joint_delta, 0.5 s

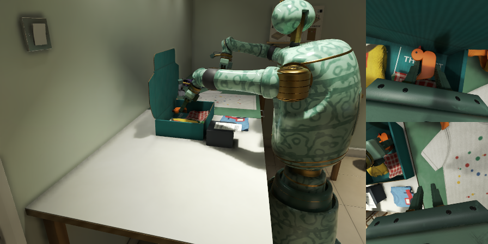R joints 111 69 -85 108 136 -102 61, 507 -305 959, 11 28 -95, 21 -94 -25, 20. L joints 100 -12 -100 53 -143 89 56, 652 -80 832, 48 9 -87, 19 -98 0, 38. Torso joints 210. Base. Camera 91 1106 1266, 40 -84 -37, -91 -42 0

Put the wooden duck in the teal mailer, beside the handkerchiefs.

L491535491550487497528490 B500500500
